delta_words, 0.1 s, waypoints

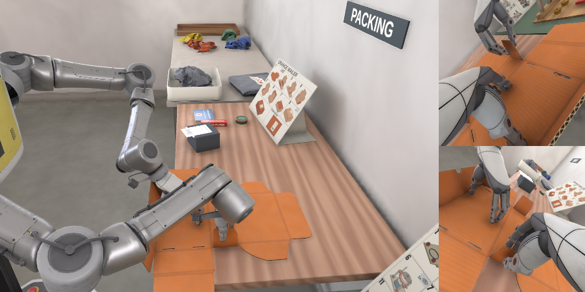R 15 697 705, -1 100 3, -6 -3 100, 17, tips 16 35 134, 25 67 135, 6 68 135, -11 66 131. L -119 734 809, 0 100 2, -97 0 25, 104, tips 9 7 134, 25 -113 135, 7 -115 136, -12 -113 132. Base. Camera 756, 0 51 86, 100 -1 0

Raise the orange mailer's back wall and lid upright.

R left 1 near 1 tipaway 1 close 8t501503500i500495500m500495500r500495500 L right 4 up 2 away 4 cw 10 close 1t500502499m499502499r500501500 B499500500
